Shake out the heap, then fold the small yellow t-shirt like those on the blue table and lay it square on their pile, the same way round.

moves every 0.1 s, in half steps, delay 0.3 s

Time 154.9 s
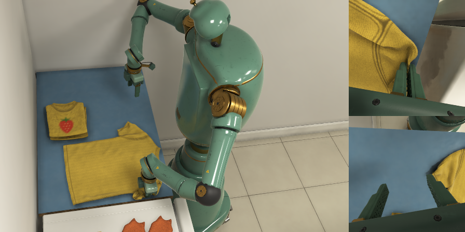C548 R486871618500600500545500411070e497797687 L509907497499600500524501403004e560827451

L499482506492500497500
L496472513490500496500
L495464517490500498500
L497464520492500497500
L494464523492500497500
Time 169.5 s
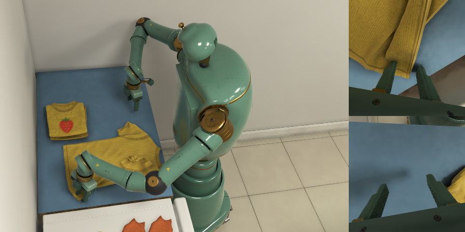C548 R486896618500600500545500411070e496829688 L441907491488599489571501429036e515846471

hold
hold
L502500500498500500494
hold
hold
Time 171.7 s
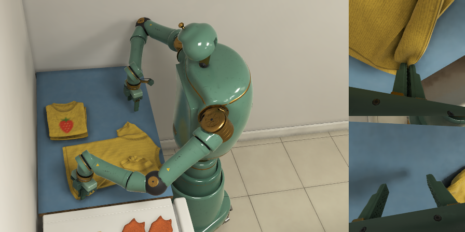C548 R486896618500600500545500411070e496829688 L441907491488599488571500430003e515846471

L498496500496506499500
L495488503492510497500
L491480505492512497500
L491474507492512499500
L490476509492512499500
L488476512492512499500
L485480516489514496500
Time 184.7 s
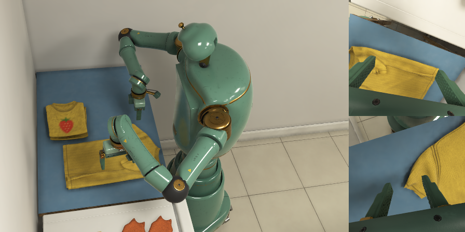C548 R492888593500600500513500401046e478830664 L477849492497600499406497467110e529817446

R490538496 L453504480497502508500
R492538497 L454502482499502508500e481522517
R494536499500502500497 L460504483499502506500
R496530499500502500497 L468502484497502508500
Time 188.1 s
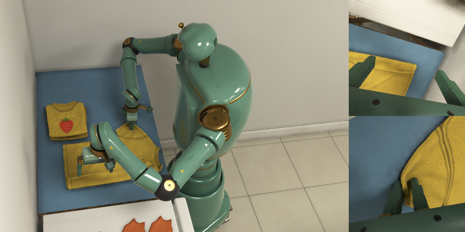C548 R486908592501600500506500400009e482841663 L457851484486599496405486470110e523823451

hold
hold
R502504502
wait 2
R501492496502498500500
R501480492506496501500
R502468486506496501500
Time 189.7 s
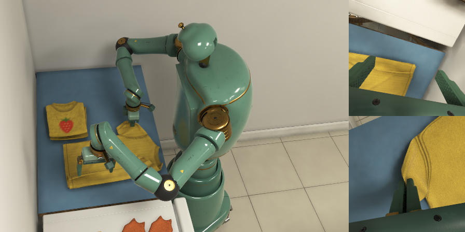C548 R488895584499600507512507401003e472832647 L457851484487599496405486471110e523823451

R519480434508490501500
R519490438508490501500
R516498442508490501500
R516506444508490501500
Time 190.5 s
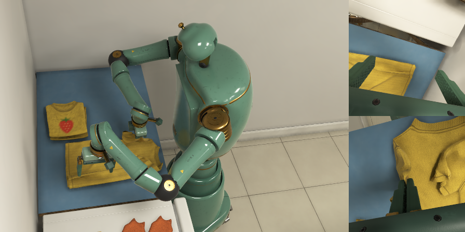C548 R495888558495598521526521406003e471824610 L457851484487599496405486470110e523823451

R510518465506494503500
R510522467504496503500
R511522469504496503500
R511524473504494501500
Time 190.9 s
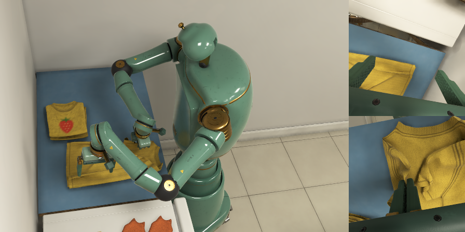C548 R497891549491596526531528409003e476826599 L457851484487599496405486471110e523823451

R508522477506494503500
R505518481506496503500
R504512487504496503500
R503506494502496500500
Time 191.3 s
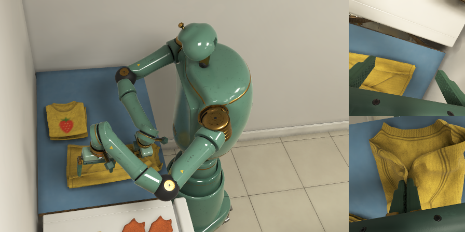C548 R499896542489595530534531411003e481829591 L457851484487599496405486470110e523823451

hold
hold
hold
hold
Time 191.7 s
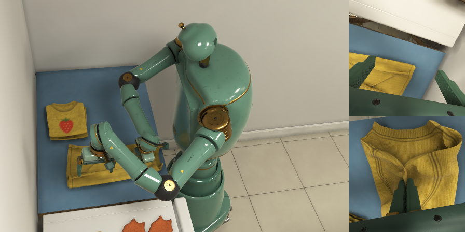C548 R500899540487594532536534413003e483831588 L457851484487599496405486471110e523823451

hold
R500504498502500502500
R500510498504500503500
R503512496504500503500
R502508498504502503510
R500504498
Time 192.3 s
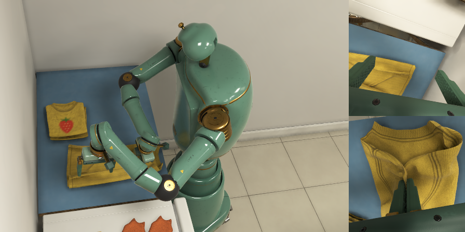C548 R500899540487594533535535413003e484831587 L457851484487599496405486471110e523823451

hold
hold
R502500500500500500513
hold
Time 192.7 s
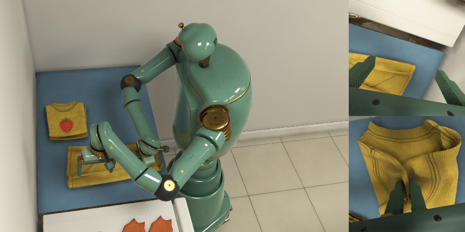C548 R500901539486593535534538414013e485831586 L457851484487599496405486470110e523823451

hold
hold
R500498500
R501494494498500500500
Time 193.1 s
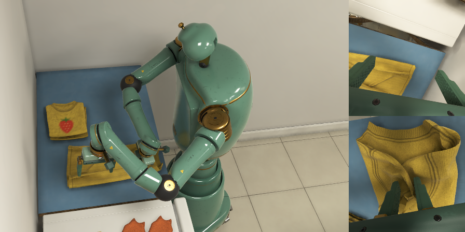C548 R500901539486593535534538414026e485832586 L457851484487599496405486470110e523823451

R504490489496500497500
R505484483494500497500
R504480478494500499500
R503474480494500499500e501494496
R503470484492500497500
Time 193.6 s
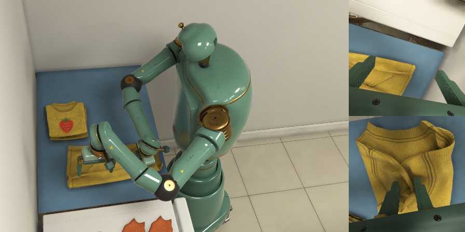C548 R500899537487594533535535413026e485831585 L457851484487599496405486470110e523823451

R499466492492502499500
R494462499490506500500
R489456504489508502500
R487452508489508502500
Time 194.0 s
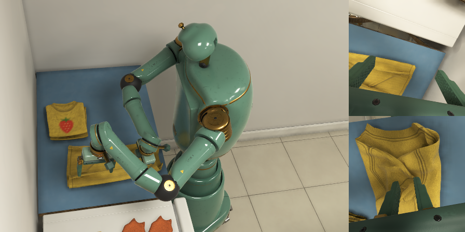C548 R501893533488595528535530411026e484828585 L457851484487599496405486471110e523823451

R482454509490508500500
R480460513490508500507
R475468516492508501500
R470476521494506501509e480492537
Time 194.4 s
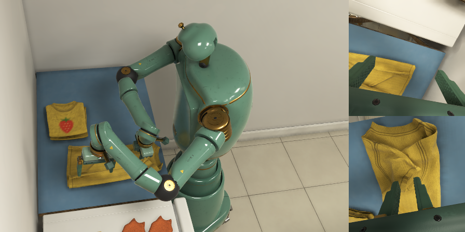C548 R498884535489597520529523407026e479821590 L457851484486599496405486471110e523823451

R463480528494506501500e478498545
R455480537493508503507e475496555
R448482544493508503500
R445482548494506501507
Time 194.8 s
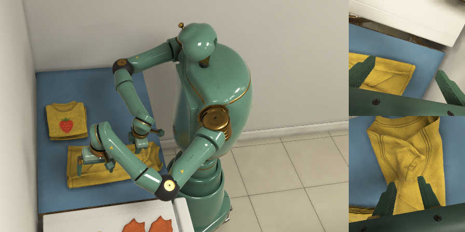C548 R491878539489598515524517405039e474819599 L457851484486599496405486471110e523823451

R441482551494506501500
R438484554494508501506
R438486554493508503500
R440488553491506503507e494510574
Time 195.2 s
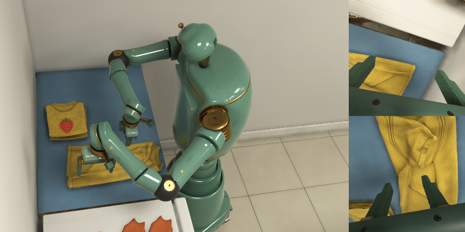C548 R480874549488599510519512403053e469817613 L457851484486599496405486471110e523823451

R443488551494506501500e498512571
R445490550494508501507e500508561
R452492543493508503500e501506553
R459492536493508503507e504508549
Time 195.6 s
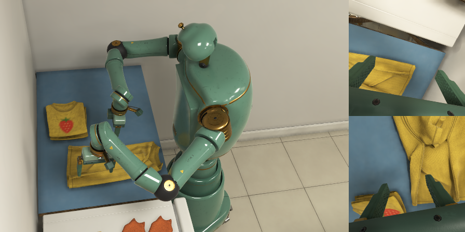C548 R467871560487599505514507401066e467819629 L457851484486599496405486471110e523823451

R467492527493506503500
R478494521494506501500
R488498512496504501500
hold
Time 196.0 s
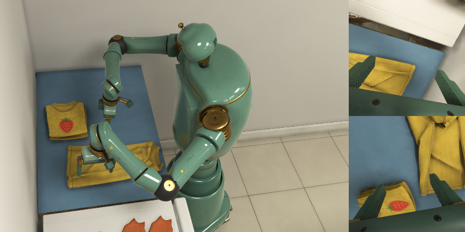C548 R458870568486599501509502400080e468820639 L457851484486599496405486471110e523823451

hold
R502498498
hold
hold
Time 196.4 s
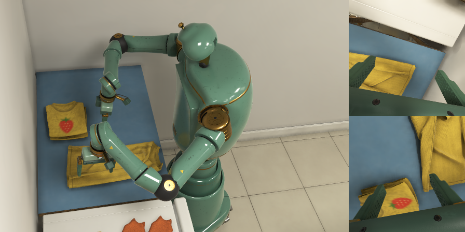C548 R456870569486599499507500400080e468821641 L457851484487599496405486470110e523823451

B501499502
B506496509
B512492517
B516489523
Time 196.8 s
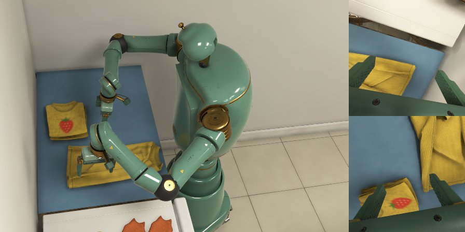C548 R456870569486599499507500400080e468821641 L458851484487599496406486470110e523823451

B518488526
B517489526
B514491522
B509494513
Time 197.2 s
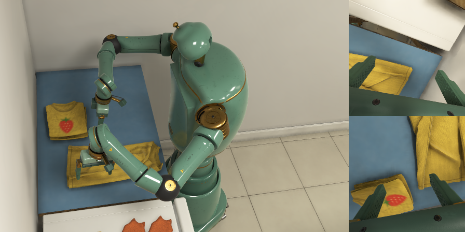C548 R449870565486599499513500401080e457821637 L456851480487599495408486465110e524823451

hold
hold
hold
hold
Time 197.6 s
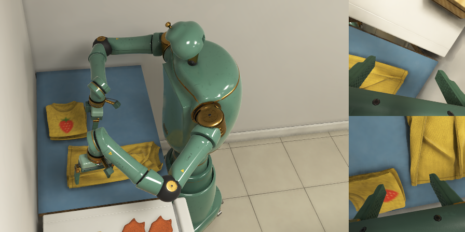C548 R445870561486599498517500402080e450821634 L456851476487599495409486461110e525823451

hold
hold
hold
R494508499500504500494
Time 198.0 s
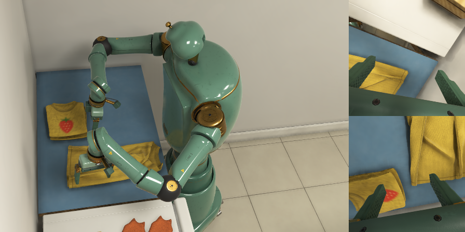C548 R446870561486599498517500402080e450821634 L456851476487599495409486461110e524823451

R485518495500506502488
R477526494500508502500
R471530493500508502495
R467534490500508502500
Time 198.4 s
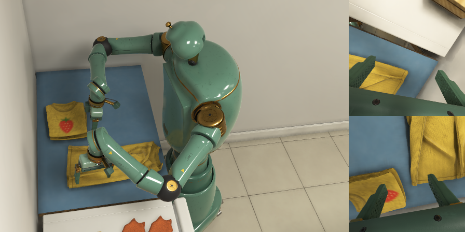C548 R444871561485599498515500401068e451822633 L456851476487599494409486461110e524823451

R465538490500508502494
R463540490500508502500
R461542489498508502494
R461540489498508502500
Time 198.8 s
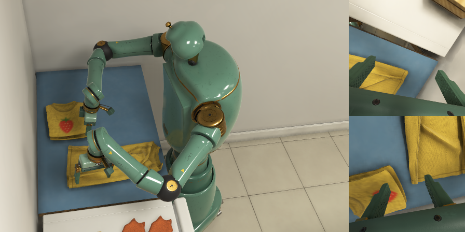C548 R437879559485599499509501400057e452827631 L456851476487599494409486461110e524823451

R465538490500508502494
R469532491500508502500
R473530491498508502495
R477522494497508504500
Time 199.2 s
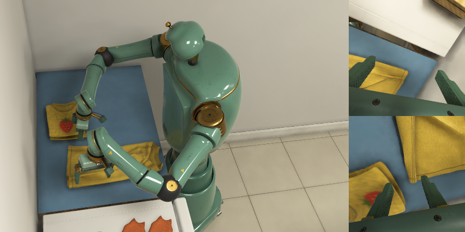C548 R429888557484599500503501400045e453832627 L456851476487599494409486461110e524823451

R485516495499508504500
R492508499
R498502500
hold
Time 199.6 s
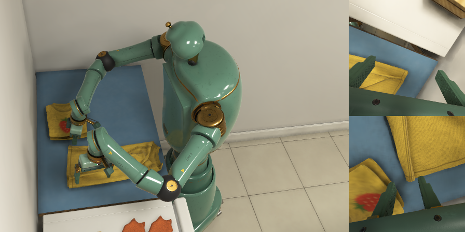C548 R424893555483599501497500400040e454834624 L456851476487599494409486461110e524823451

hold
R500506500
R498514502498500498500
R498520502
R497524504500500498500
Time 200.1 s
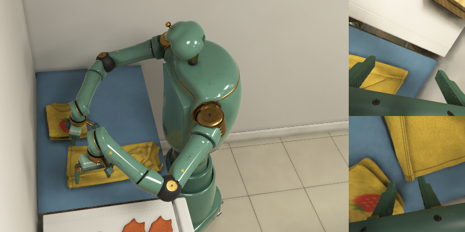C548 R424894555482598501497500400040e454835624 L456851476487599495409486461110e524823451

R497530504500500498500
R496530501
R496528501500500498500
R497526504
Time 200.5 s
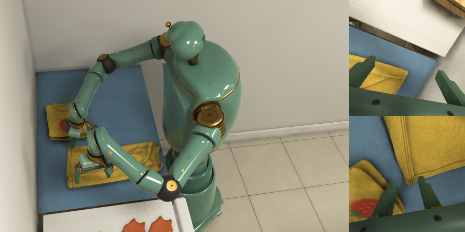C548 R423899556484599501497500400040e456838623 L456851476487599495409486461110e524823451

R497520504498500498500
R500514502
R500508502
hold
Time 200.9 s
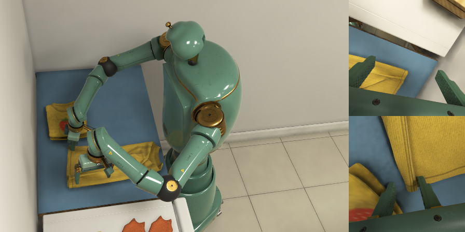C548 R422905556486599500497500400040e457840622 L456851476487599495409486461110e524823451

hold
hold
R500498500500500500493
hold
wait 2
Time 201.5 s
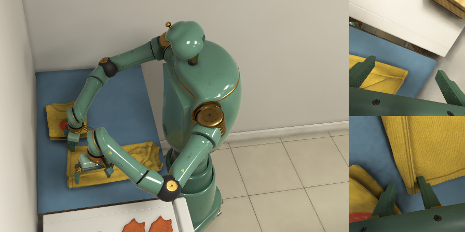C548 R422906557486599500497500400040e457841622 L456851476487599495409486461110e524823451

R502498500500500500492
hold
hold
hold
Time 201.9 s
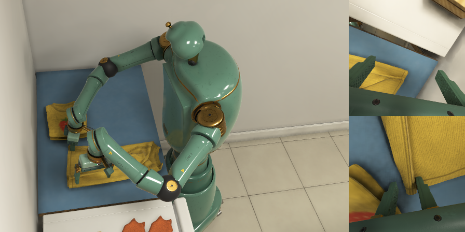C548 R422906557486599500497500400025e457841622 L456851476487599495409486461110e524823451

R500500500500500500492
hold
hold
hold
hold
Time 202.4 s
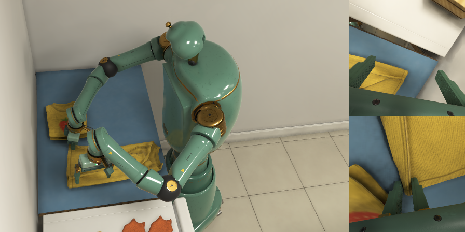C548 R422906556486599500497500400017e457841622 L456851476487599495409486461110e524823451

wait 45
R502498500500500500491
hold
hold
R500500502
R500500502500500500495
hold
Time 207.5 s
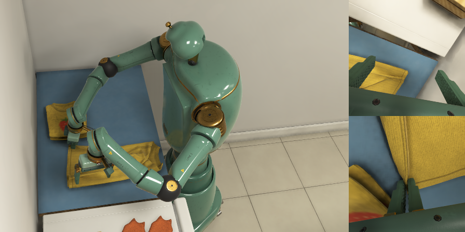C548 R422906556486599500497500400007e457841622 L456851476487599495409486461110e524823451

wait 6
R500492498502498502500
R497484493503496505500
R495478491503494507500
R495476491503494507500
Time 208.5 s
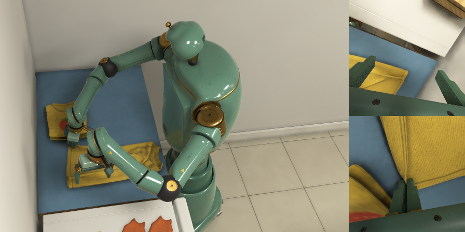C548 R422906557486599500497500400004e457841622 L456851476487599495409486461110e524823451

R496476489503494505500
R496478487505494505500
R497482483507494507500
R498486477507494509500
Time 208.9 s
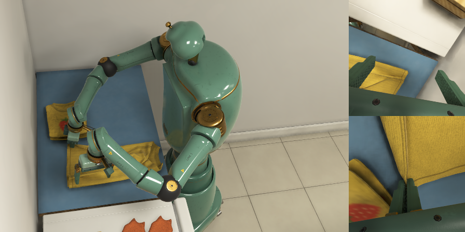C548 R421902555482598502501502400004e456838620 L456851476487599495409486461110e524823451

R501488472508494512500
R503490468508492512500
R503490468508492512500
R503492470509492510500
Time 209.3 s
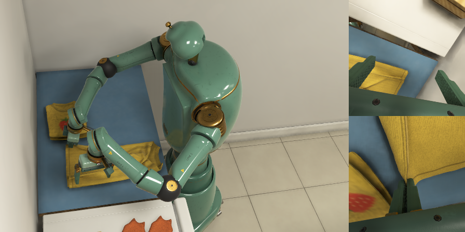C548 R420898551477597505505507400004e457836614 L456851476487599494409486461110e524823451

R503500470509494510500
R505506470507496509500
R507512469507496507500
R507516471507496507500
